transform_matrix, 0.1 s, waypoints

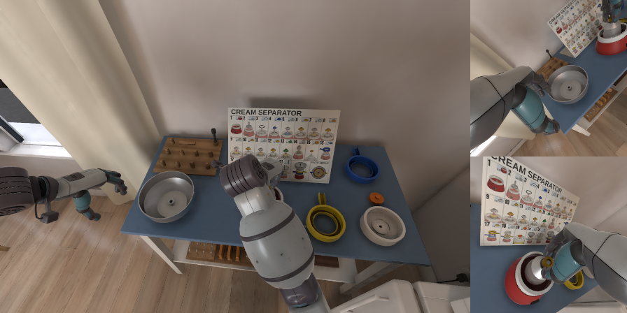R 548 -320 167, 2 -3 -100, 67 -74 4, 26, tips 21 34 153, 34 80 155, 9 81 155. L 520 170 220, 0 0 -100, -87 50 0, 76, tips 21 -9 153, 34 -106 154, 9 -106 154. Base. Camera 147 -222 810, 65 -1 -76, -8 -99 -6
right matrix: 0.742 0.669 0.025 0.548 0.670 -0.742 -0.035 -0.320 -0.005 0.042 -0.999 0.167; gripper: 0.026; thumb: 0.021 0.034 0.153; index: 0.034 0.080 0.155; middle: 0.009 0.081 0.155
left matrix: -0.497 -0.868 0.002 0.520 -0.868 0.497 0.001 0.170 -0.002 -0.001 -1.000 0.220; gripper: 0.076; thumb: 0.021 -0.009 0.153; index: 0.034 -0.106 0.154; middle: 0.009 -0.106 0.154
base: 0.000 0.000 0.000

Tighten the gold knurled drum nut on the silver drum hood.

right matrix: 0.509 0.860 0.030 0.547 0.861 -0.509 -0.022 -0.320 -0.004 0.038 -0.999 0.166; gripper: 0.029; thumb: 0.021 0.032 0.153; index: 0.033 0.082 0.155; middle: 0.009 0.083 0.155
left matrix: -0.484 -0.875 0.004 0.521 -0.875 0.484 0.003 0.169 -0.005 -0.002 -1.000 0.220; gripper: 0.077
